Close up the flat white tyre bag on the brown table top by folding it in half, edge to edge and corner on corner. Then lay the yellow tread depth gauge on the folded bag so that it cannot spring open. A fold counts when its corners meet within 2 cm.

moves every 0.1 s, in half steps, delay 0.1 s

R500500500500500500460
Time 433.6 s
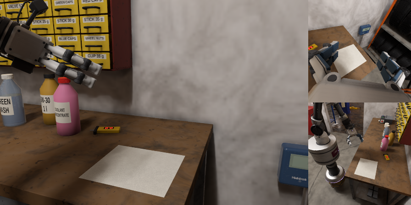C514 R464519375579548539545499411120e416418309

R504506504504508506460
R511516509509522513460
R519530515515538521460
R523540521522550529460
R526548525528558532460
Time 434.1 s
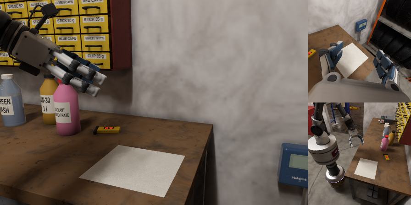C514 R466524377580553528527510404096e417419313

R526550527530562532460
R524552527528564532460
R524550525528564532460
R526550525528566534467
R526550525528566534500
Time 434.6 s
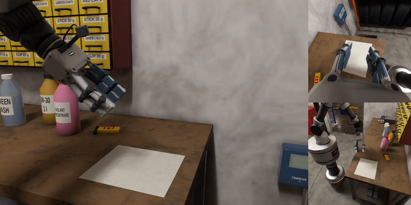C514 R472536383570571501468533411049e422428327

R524552527530564534500
R522554527530564532500
R524556527530564532500
R524558529530566534500
R524562529530566534500
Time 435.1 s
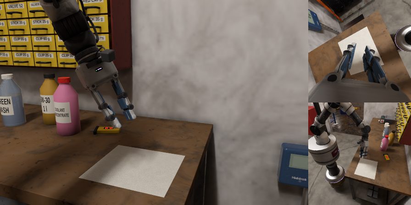C514 R478550390543590489417534455030e434437337

R524566529528566532500
R524570529526564531500
R522570529522560529500
R520564525518554527500
R515552519513544521500
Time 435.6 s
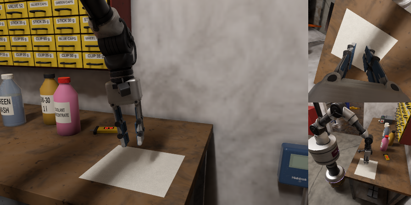C514 R484567397512599495402512513030e448450343

R511540513511532515500
R507526510507522510500
R504514506504512506500
hold
hold
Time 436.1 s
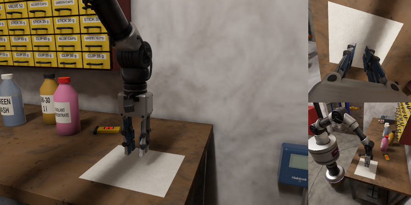C514 R487574400500600500406500535030e456458345

R500500500
hold
R500506500
R500522498
R500538496
R502542496
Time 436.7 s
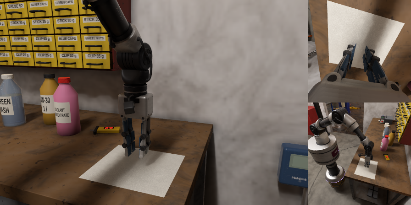C514 R487576400500600500406500535030e456459345

R502534498
R502526500
R500522500
R500514500
hold
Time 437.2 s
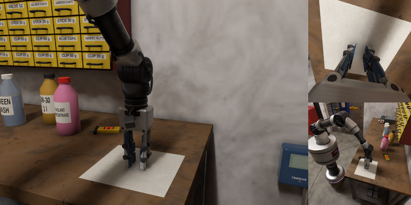C514 R487584400500600500406500535030e458464347

hold
R498508498500500500490
R498508498500500500490
R498508498500500500490
R500508500500500500490
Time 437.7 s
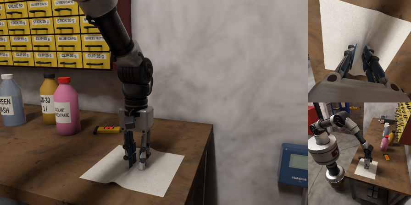C514 R487584400500600500406500535023e458464347

R500508500500500500490
R500508500500500500492
R500506498500500500493
hold
hold
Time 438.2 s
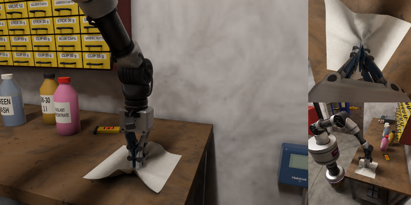C514 R487585400500600500406500535003e458464347

R498504500500500500495
hold
hold
hold
R504482498
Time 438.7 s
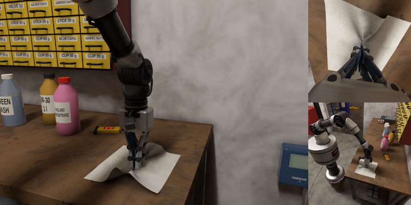C514 R487585400500600500406500535001e458464347

R508458496
R514426495
R516408493
R525394490
R535392486
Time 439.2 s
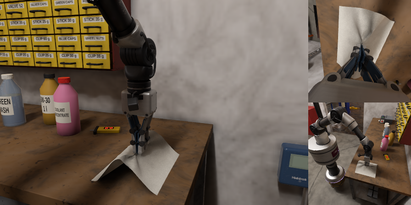C514 R490570399500600501406500535001e457456343

R563408476
R586432469
R606468462
R616492459498500498500
R618506457498500494500
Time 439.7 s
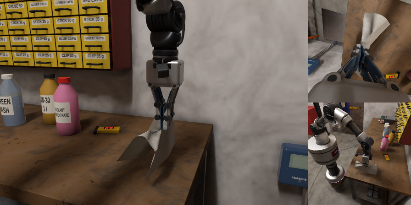C514 R509552391500600501406500535001e462449334

R618506457495500488500
R618506457493500482500
R618508457493500478500
R616520459493500476500
R610534461493500476500
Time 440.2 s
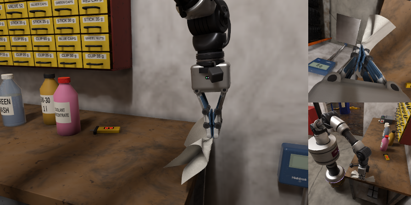C514 R538554380511599496407512534001e475459331

R586564469493500478500
R559588480495500484500
R526598492497500490500
R500590502
R467570514
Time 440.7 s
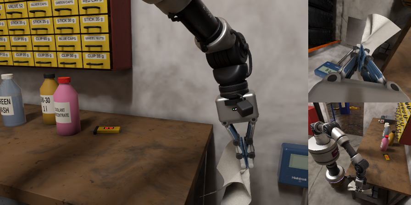C514 R555572374523597491409525534001e483473331

R441546524
R426518529
R420500529
R418492529498500498500
R420490529498500496500
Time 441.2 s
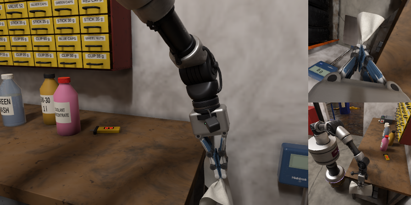C514 R539579380525596491410526534001e477472336

R420490531496500492500
R422492529495502486500
R422496529493502480500
R420500529491500479500
R420504529491500477500
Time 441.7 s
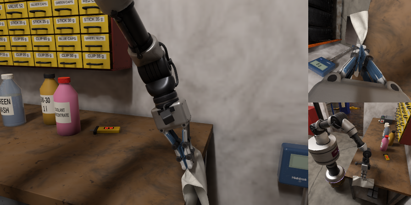C514 R519577388536593487413538533001e464464343

R422506529491500477500
R422510529491500479500
R422512531493500480500
R426516529495500484500
R431514524495500488500
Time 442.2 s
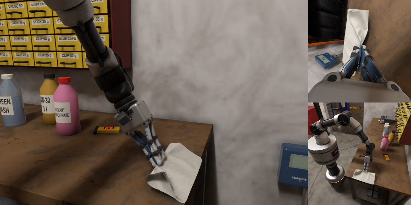C514 R499580395552583481422556529001e448466353

R445510519
R461506514
R478504507
hold
hold
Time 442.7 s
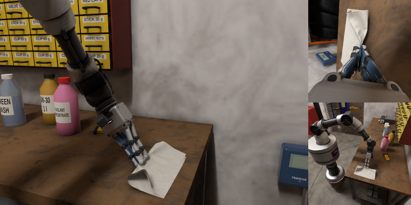C514 R488581399555581479424559528001e439470357

hold
hold
hold
R498498502500500500540
R496494502500500500540
R494488502500500500540
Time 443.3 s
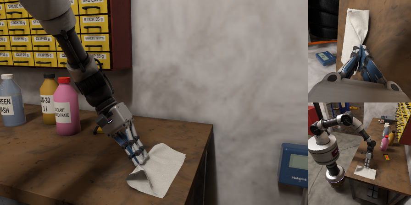C514 R488581399555581479424559528003e439470357

R490482503500500500540
R481466509502498502540
R471450518506498508540
R472446534515492519540
R477456551526488529540
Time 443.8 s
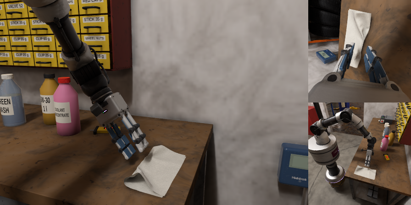C514 R484573402552583483422555529043e437465355

R478470567532484536540
R473478580536482536540
R468488596536478534540
R463494610538476530540
R459502619532476524537
